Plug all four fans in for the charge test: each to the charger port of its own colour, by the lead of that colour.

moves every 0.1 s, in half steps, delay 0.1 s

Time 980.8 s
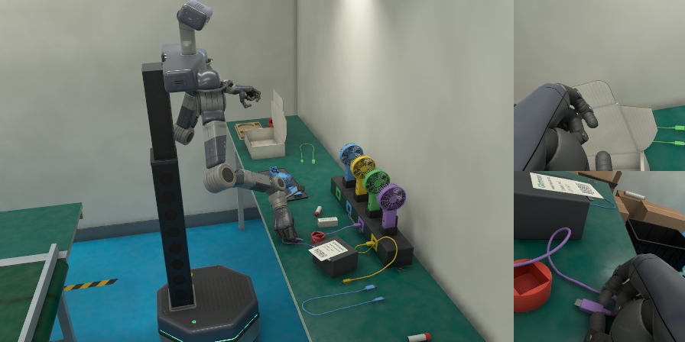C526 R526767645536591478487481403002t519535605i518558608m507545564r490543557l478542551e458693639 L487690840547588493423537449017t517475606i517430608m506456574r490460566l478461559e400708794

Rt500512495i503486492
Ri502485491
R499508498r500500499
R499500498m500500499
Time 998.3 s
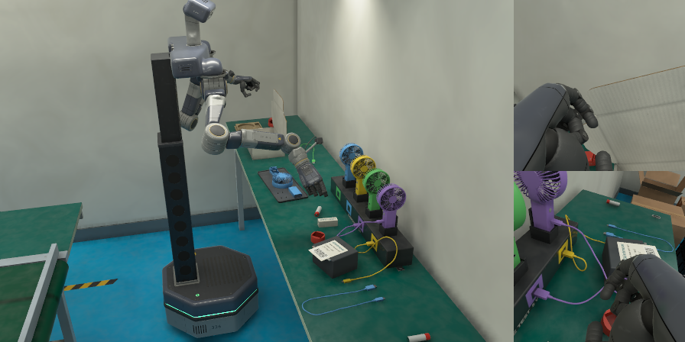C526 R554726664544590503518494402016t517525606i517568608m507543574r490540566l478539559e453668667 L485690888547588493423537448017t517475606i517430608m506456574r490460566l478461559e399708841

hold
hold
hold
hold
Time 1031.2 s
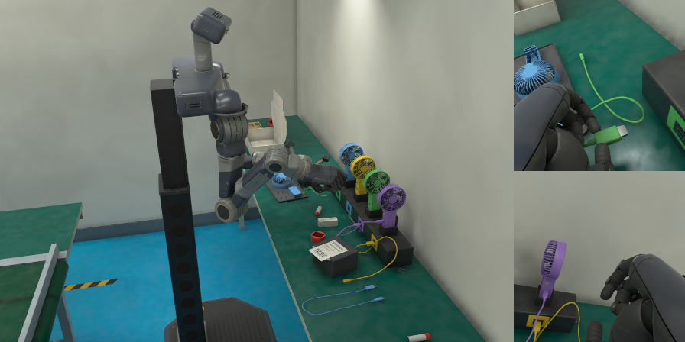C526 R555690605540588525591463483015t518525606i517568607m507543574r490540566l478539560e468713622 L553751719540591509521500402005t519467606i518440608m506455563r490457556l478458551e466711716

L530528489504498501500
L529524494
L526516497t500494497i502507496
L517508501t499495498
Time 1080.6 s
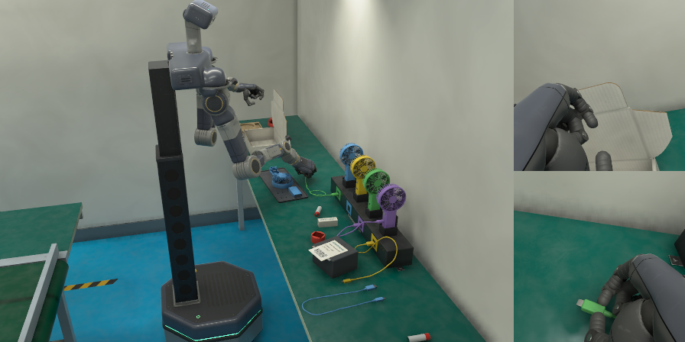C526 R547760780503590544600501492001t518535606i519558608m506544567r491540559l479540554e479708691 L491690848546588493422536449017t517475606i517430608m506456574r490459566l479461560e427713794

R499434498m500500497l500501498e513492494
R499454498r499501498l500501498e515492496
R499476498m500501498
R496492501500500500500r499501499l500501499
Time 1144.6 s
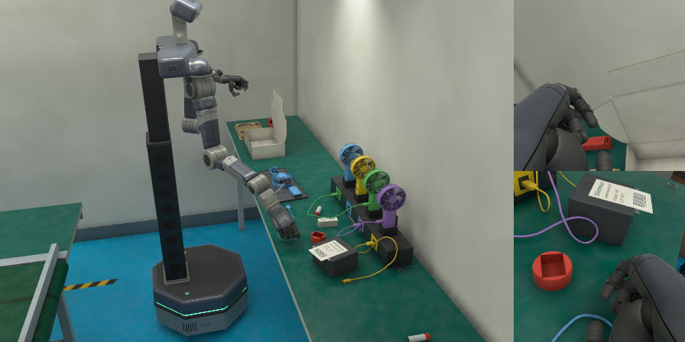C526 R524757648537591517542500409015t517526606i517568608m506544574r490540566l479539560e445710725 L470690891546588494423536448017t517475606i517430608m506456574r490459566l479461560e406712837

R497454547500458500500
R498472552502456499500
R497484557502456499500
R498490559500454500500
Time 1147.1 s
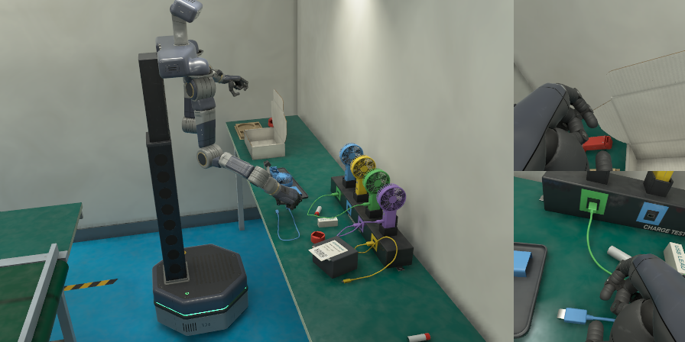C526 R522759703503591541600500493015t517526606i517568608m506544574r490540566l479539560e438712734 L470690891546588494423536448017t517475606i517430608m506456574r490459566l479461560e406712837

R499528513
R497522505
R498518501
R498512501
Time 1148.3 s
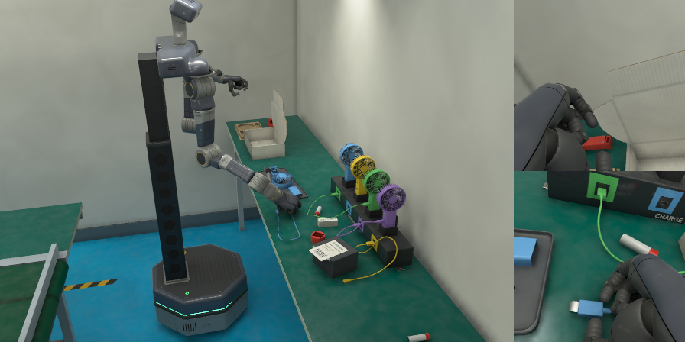C526 R522767706504591541600499493009t519529606i518563608m506544574r490540566l479539560e437713735 L469690892546588493423536448017t517475606i517430608m506456574r490459566l479461560e406712837

Rt499503500i501495500
Rt499501500i500500501
Rt499504498i501496498m500500499r500500499l500500499
Rt499509496i501492495m500500497r500500497l500500497
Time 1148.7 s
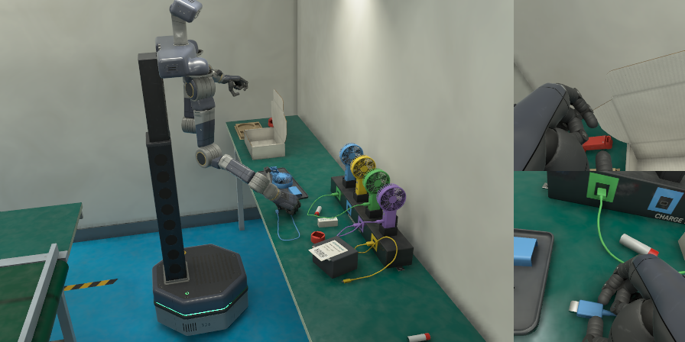C526 R522767706504591541600499493007t519530606i518560608m506544574r490540566l479539560e437713735 L469690892546588493423536448017t517475606i517430608m506456574r490459566l479461560e406712837

R497508503t500513494i502488493
R497498503t500511495i502488494m500500497r500500497
R496486501t500512495i502486494m500500497r500500497l501501498
R499470498m500500497l501501498
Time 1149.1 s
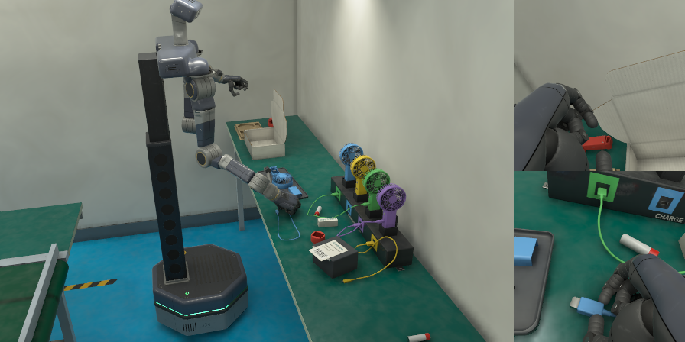C526 R522767707503591541600500493005t519532606i518560607m506544571r490540563l479540557e437713735 L470690892546588494423536448017t517475606i517430608m506456574r490459566l479461560e406713837

R502460493t500508496i502490495m500500497r500500497l501501498
R505450482t499505497i501494496m500500497r500500497l500500498
R508444471m500500497l500500498
R510454470m500500497r500501498l500500498
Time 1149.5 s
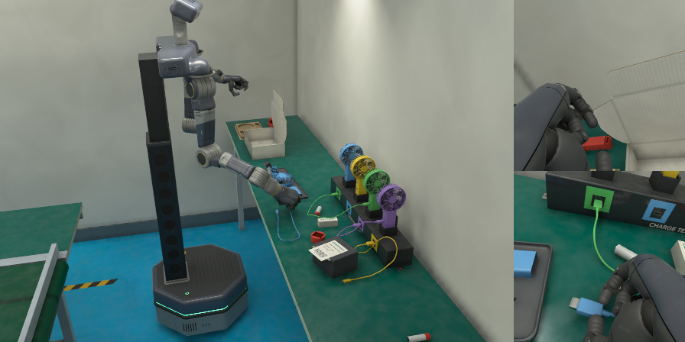C526 R523758704503591541600500493005t519532606i518560608m506544567r491540559l479540554e439712733 L470690892546588494423536448017t517475606i517430608m506456574r490459566l479461560e406712837

R509470474i501493497m500500497l500500498e509496474
R504484486
Rm500501498r499501499l500501499
hold
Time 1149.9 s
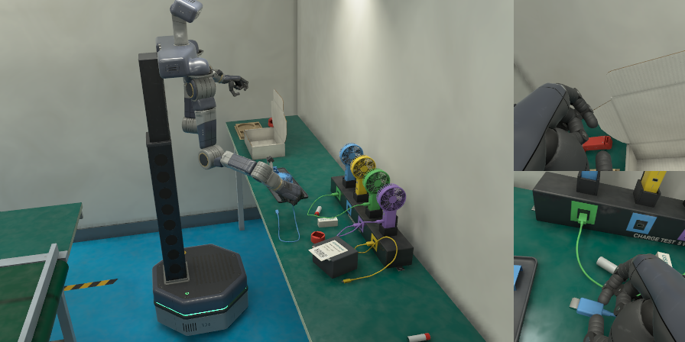C526 R525752700503591541600500493005t518532606i518560608m506544563r491541557l479540552e440712729 L470690891546588494423536448017t517475606i517430608m506456574r490459566l479461560e406713837

hold
R503496495500510500500t500504498r500501499
R507494488500518500500
R512490482500526500500
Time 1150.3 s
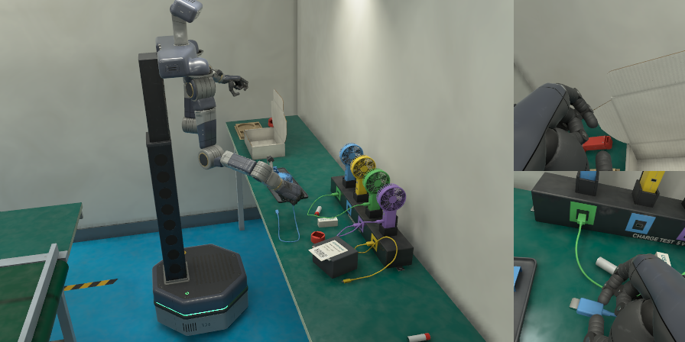C526 R526752699505591541599500488005t518532606i518560608m506545562r490542556l478542551e440712730 L470690891546588494423536448017t517475606i517430608m506456574r490459566l479461560e406712837

R517486479499534498500
R519486480498536499500
R519488480498536501500
R519490480500536500500
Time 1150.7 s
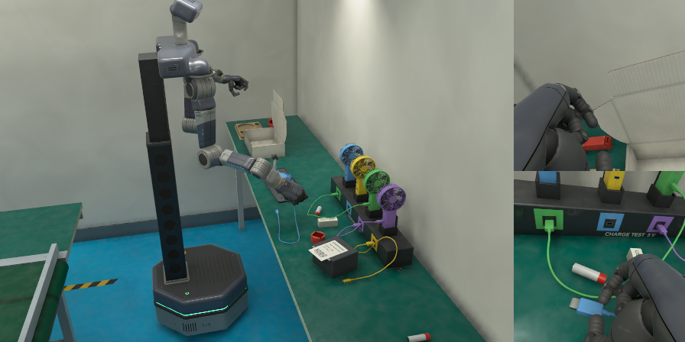C526 R529750695514591539594500467005t519532606i518560608m506545562r490542556l478542551e439712732 L470690891546588494423536448017t517475606i517430608m506456574r490459566l479461560e406712837

R519492480500536500500
R520494482500536500500
R522494483500536500500
R523496485500536500500
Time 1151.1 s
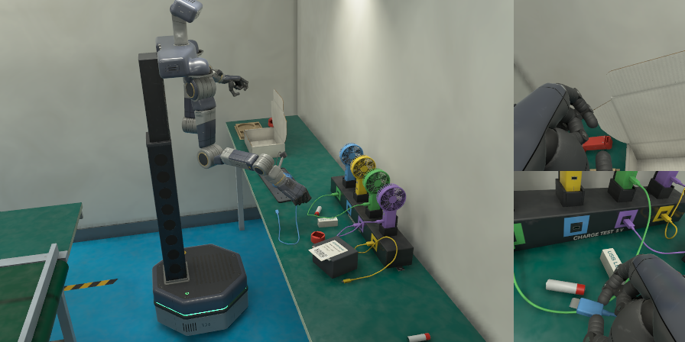C526 R535748690524591533580500440005t519532606i518560608m506545562r490542556l478542551e439712733 L470690891546588494423536448017t517475606i517430608m506456574r490459566l479461560e406712837

R525498485498536501500
R525500485500536500500
R527502486500536500500
R528504488500536500500
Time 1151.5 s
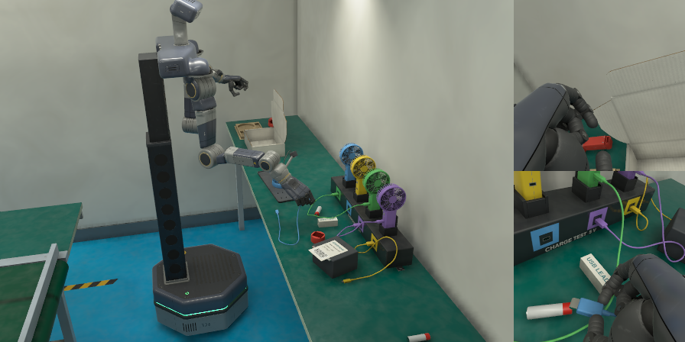C526 R540748686531591526564500423005t519532606i518560608m506545562r490542556l478542551e441712733 L470690891546588494423536448017t517475606i517430608m506456574r490459566l479461560e406712837

R528504488500536500500
R528504488500536500500
R528506490499536498500
R526506490499532498500
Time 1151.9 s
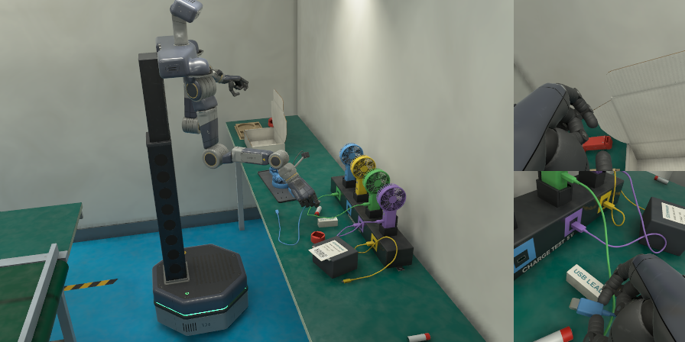C526 R547749683536592517541500409005t519532606i518560608m506545562r490542556l478542551e446711731 L470690891546588494423536448017t517475606i517430608m506456574r490459566l479461560e406712837

R521504492500528500500
R515502494500522500500
R512502497500514500500
R504500499500508500500
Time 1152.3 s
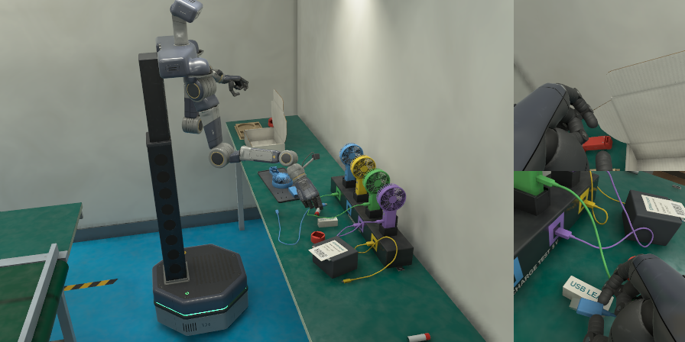C526 R553750681540591508521500402005t519532606i518560608m506545562r490542556l478542551e452710729 L470690891546588494423536448017t517475606i517430608m506456574r490459566l479461560e406712837

hold
hold
hold
R507500502498500501500
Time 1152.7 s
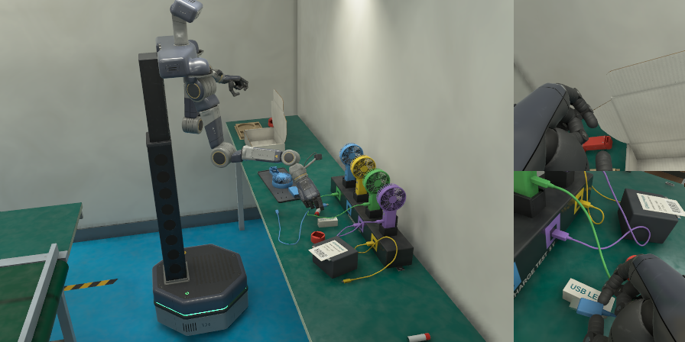C526 R553750681540591507517500401005t519532606i518560608m506545562r490542556l478542551e453709729 L470690891546588494423536448017t517475606i517430608m506456574r490459566l479461560e406712837

R518504505498502501500
R529508508496506501500
R536512510492510502500e538484487
R537514512490510503500
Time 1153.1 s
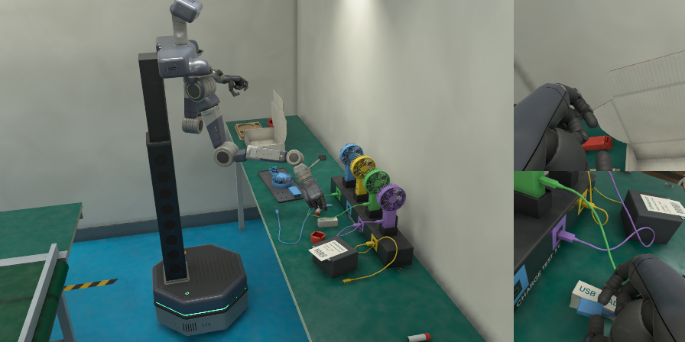C526 R558752682539592503514497401005t519532606i518560608m506545562r490542556l478542551e457708728 L470690891546588494423536448017t517475606i517430608m506456574r490459566l479461560e406712837

R536516510492510502500
R537516512
R537514512
R529512508
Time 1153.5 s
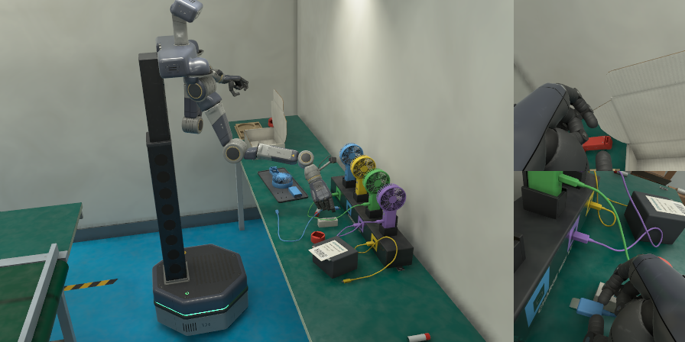C526 R567756684538592497509493401005t519532606i518560608m506545562r490542556l478542551e466704726 L470690891546588494423536448017t517475606i517430608m506456574r490459566l479461560e406712837

R524508506
R518504505
R509500504
R502498501
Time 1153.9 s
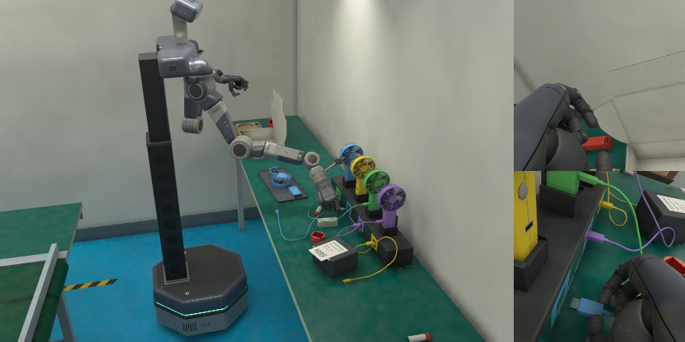C526 R572758685538592497509493401005t519532606i518560608m506545562r490542556l478542551e473700726 L470690891546588494423536448017t517475606i517430608m506456574r490459566l479461560e406712837

hold
R498498501
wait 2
R502498501500502500500
R507498502
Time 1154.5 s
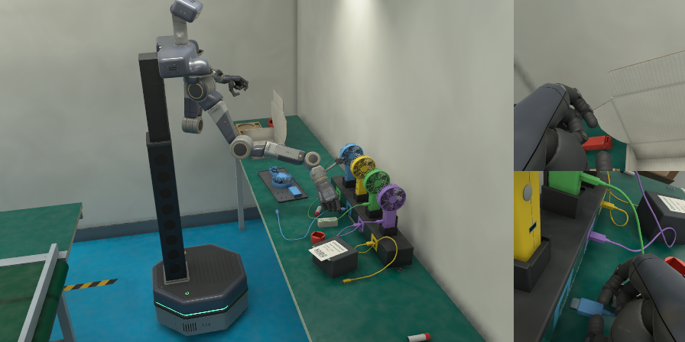C526 R573758685538592497509493401005t519532606i518560608m506545562r490542556l478542551e474700726 L470690891546588494423536448017t517475606i517430608m506456574r490459566l479461560e406712837

R507498502
R504498501
R502498501
R502498501
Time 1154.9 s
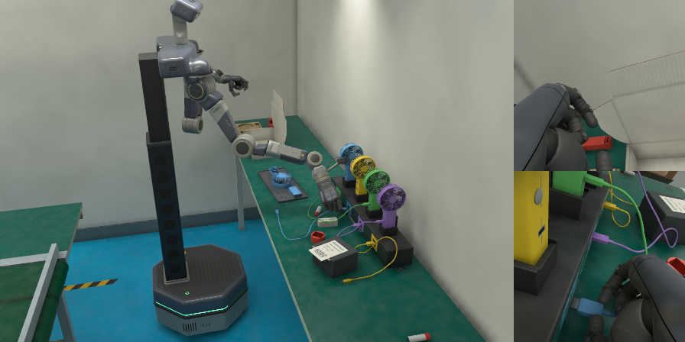C526 R575758686538592497508493401005t519532606i518560608m506545562r490542556l478542551e476698726 L470690891546588494423536448017t517475606i517430608m506456574r490459566l479461560e406712837

R502498501
R502496501
hold
hold
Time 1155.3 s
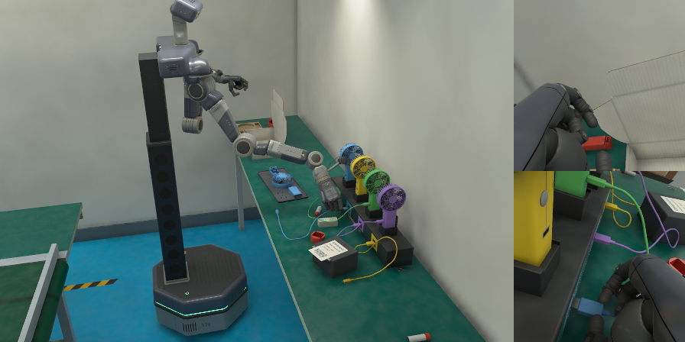C526 R575758686538592497508493401005t518532606i518560608m506545562r490542556l478542551e477698726 L470690891546588494423536448017t517475606i517430608m506456574r490459566l479461560e406712837

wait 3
Rt501505497i502492495r500501500
Rt501509496i503488493m500500501
R498498501502500499500
Rt501511495i502487493
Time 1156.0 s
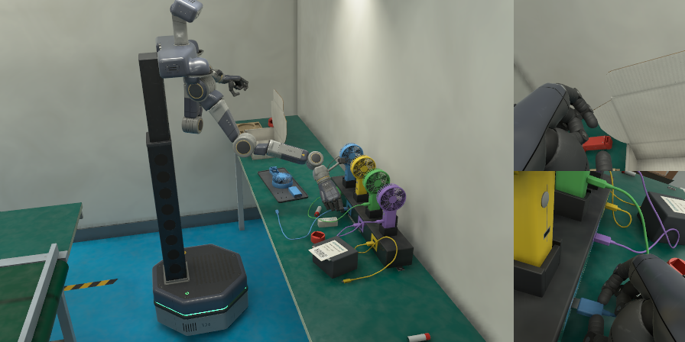C526 R575758686538592497508493401005t519532606i519560608m506545562r490543556l478542551e477698726 L470690891546588494423536448017t517475606i517430608m506456574r490459566l479461560e406712837

R500498500502500501500
Rt501512494i500486492m500500499
Rt501515492i500484490
Rt502518490i501482489
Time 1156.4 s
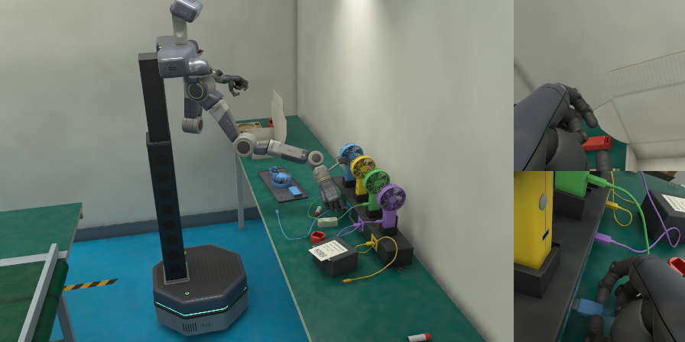C526 R575758686537593498508495400005t519532607i521559608m506545563r490543556l478542551e477697726 L470690891546588494423536448017t517475606i517430608m506456574r490459566l479461560e406712837

R501498502t502514493i501486492r500501499l500501499
R505498503t502511494i501488493
R507498504t503514492i503485491
R509496504t503517491i504483489
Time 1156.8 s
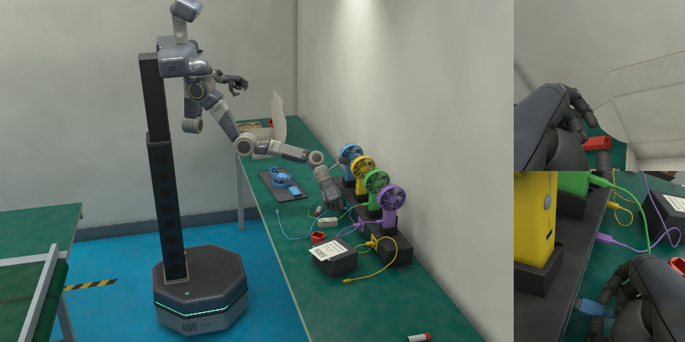C526 R576758686537593498508495400005t518532607i518560608m506545562r490544556l478542551e478696726 L470690891546588494423536448017t517475606i517430608m506456574r490459566l479461560e406712837

R509496504t503519489i504481487l500499500
Rt504521487i504479485
Rt504523485i505477483
Rt504524485
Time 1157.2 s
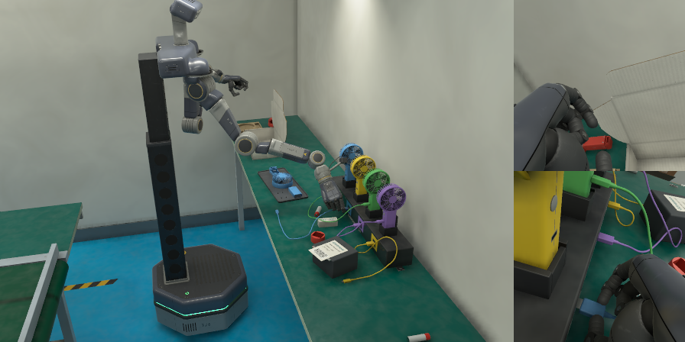C526 R577758686537593498508495400005t518532607i518560608m506545562r490544556l478542550e479696726 L470690891546588494423536448017t517475606i517430608m506456574r490459566l479461560e406712837

hold
R506496500
R508494500
R510494499499500498500
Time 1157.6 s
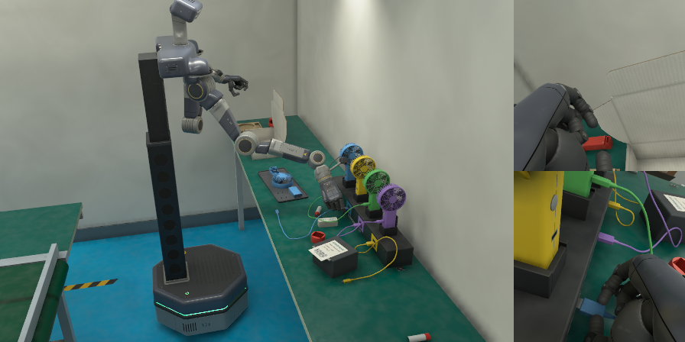C526 R577758686537593498508495400005t518532607i518560608m506545562r490544556l478542550e479696726 L470690891546588494423536448017t517475606i517430608m506456574r490459566l479461560e406712837

R512494499
R511494501
hold
hold
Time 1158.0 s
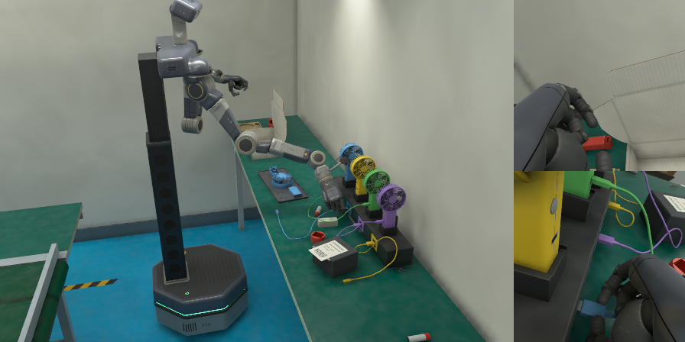C526 R577758686537593498507495400005t517532607i518560608m506545562r490544556l478542550e480695726 L469690891546588494423536448017t517475606i517430608m506456574r490459566l479461560e406712837

R511494503
R513492502
R515492502
hold
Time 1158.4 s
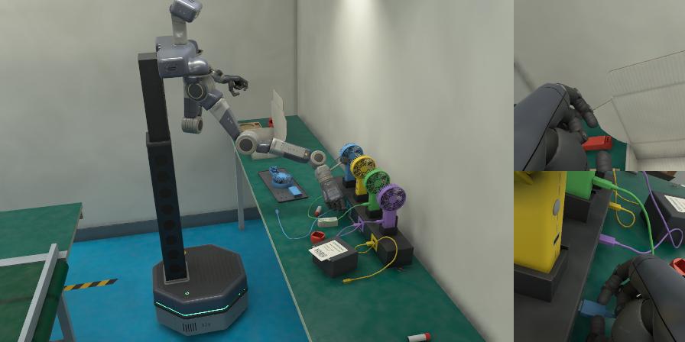C526 R578758686537593498507495400005t517532607i518560608m506545562r490544556l478542550e480695726 L469690891546588494423536448017t517475606i517430608m506456574r490459566l479461560e406712837

hold
R511492501
hold
R513492501
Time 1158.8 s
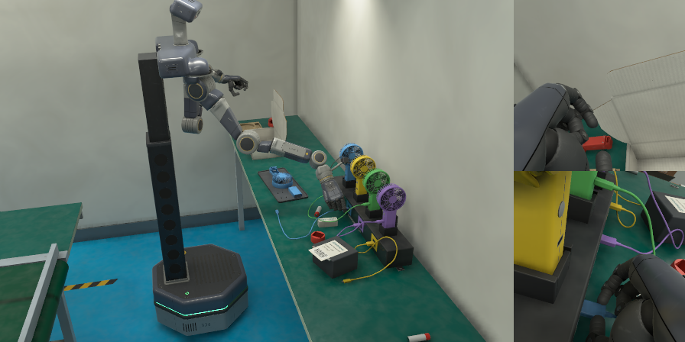C526 R578758686537593498507495400005t517532607i518560609m506545562r490544556l478542550e481694726 L469690892546588494423536448017t517475606i517430608m506456574r490459566l479461560e406712837

R515492502
Rt507524484
hold
hold
R506494500499500498500t504513493i503487492
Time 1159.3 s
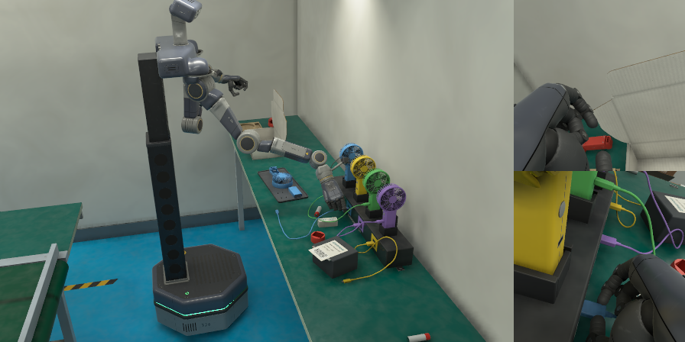C526 R578758686537593498507495400005t516532607i518560609m506545562r490544556l478542550e482694726 L469690892546588494423536448017t517475606i517430608m506456574r490459566l479461560e406712837

R500498500t499500500i500499500
R500498500500500500500t499498500i498502500
R498496501t499496501i496503500
R491490498t500495501i498504500
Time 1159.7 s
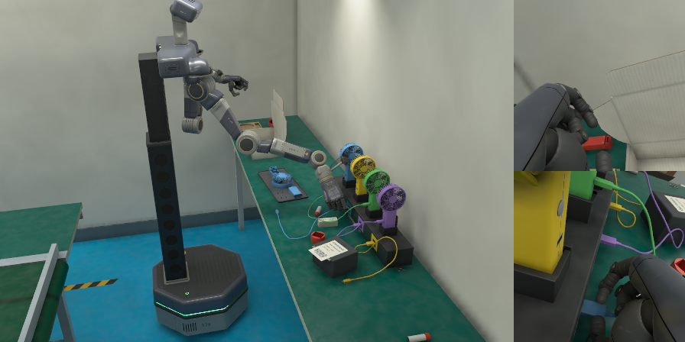C526 R578758686538593498507495400006t516532607i520560609m506545562r490544556l478542550e481695726 L470690891546589494423536448017t517475606i517430608m506456574r490459566l479461560e406712837

R482484497t500492501i499509499m500499503r500499502l500499501
R472476496t501496499m500498507r500497504l501498505
R467472495i499504500m500498507r500498507l501499504
R467472495m500499507r500500504l501498504
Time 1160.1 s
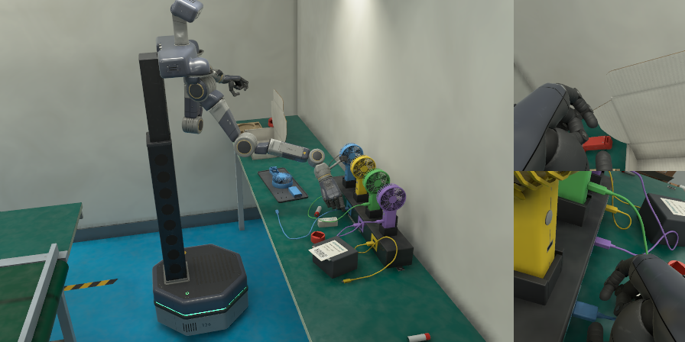C526 R575755686537593498507495400017t516524608i517569608m506544565r490542557l478540552e477698726 L470690891546588494423536448017t517475606i517430608m506456574r490459566l479461560e406712837

R472476496i500499500m500501505r500500502l501499504
R480486497m500501504r500500502l500499504
Rl500501503
Rr500500502l500500502
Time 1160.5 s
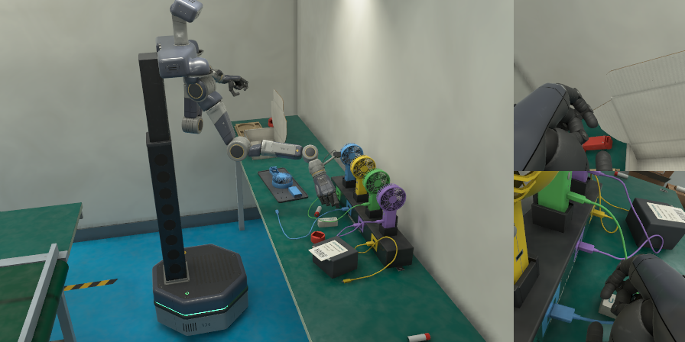C526 R569750684537593498507495400016t517525606i517569608m506543573r490541563l479539558e470702726 L470690891546588494423536448017t517475606i517430608m506456574r490459566l479461560e406712837

Rr500500502
R496498501t500503500i500497500r500499502
R485492500504492499500t501506499i501494498m500500499r500499501l500500499
R470482498510484499500t500502500i500498500m500500501r500499501l500501500
R453474497508474498500t501506498i501494498m500500499r500500499l500501499
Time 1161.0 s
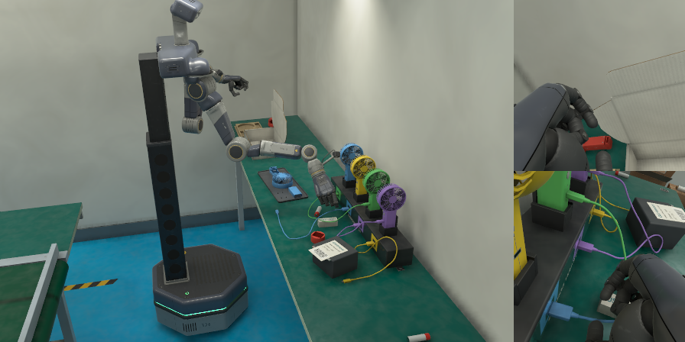C526 R569750685537593500510496401012t517527606i517566608m506543574r490541565l479539559e469703726 L470690891546588494423536448017t517475606i517430608m506456574r490459566l479461560e406712837

R443472497503468495500t500499501i500501501m500500501r500500501l500500501
R442474500501466496500
R446478501501464498500
R450484500501462498500
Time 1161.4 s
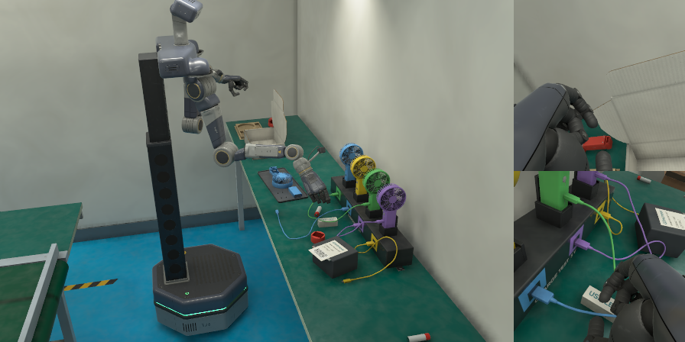C526 R556743685538592513534500406010t517529607i518565608m506543574r490540566l478539560e452710728 L469690891546588494423536448017t517475606i517430608m506456574r490459566l479461560e406712837

R452490499501464498500
R452492499500464500500
R452494499500462500500
R454498501502462499500
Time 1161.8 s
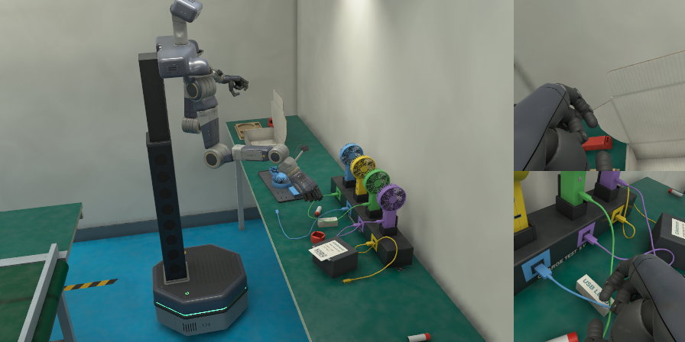C526 R546741685533591524559500419011t517528607i518566608m506543574r490540566l478539560e444711730 L470690891546588494423536448017t517475606i517430608m506456574r490459566l479461560e406712837

R456500500502464499500
R459504501500464500500
R459504501499462498500
R458506499500462500500
